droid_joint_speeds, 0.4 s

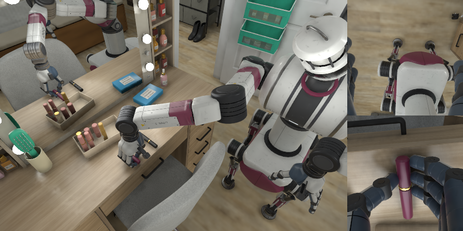R joints 141 -16 -64 78 -113 71 126, 721 -417 19, 4 -5 -100, 100 0 4, 13, tips 0 -17 145, 23 14 147, 0 14 147, -23 14 147. L joints 152 35 69 136 106 71 4, 457 112 43, 0 0 -100, 0 -100 0, 126, tips 0 76 145, 23 -74 147, 0 -74 147, -23 -74 147. Torso joints 43. Camera 964 9 778, -51 -44 -74, -66 75 0

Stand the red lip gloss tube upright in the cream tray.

[0.18, 0.00, 0.03, 0.23, 0.20, -0.05, 0.00, 1.00, 0.000, 0.000, 0.000, 0.000, 0.000, 0.000, 0.000, 0.000, 0.000, 0.000, 0.000, 0.000, 0.00, 0.00, 0.00, 0.00, 0.00, 0.00, 0.00, 0.00, 0.000, 0.000, 0.000, 0.000, 0.000, 0.000, 0.000, 0.000, 0.000, 0.000, 0.000, 0.000, 0.000]
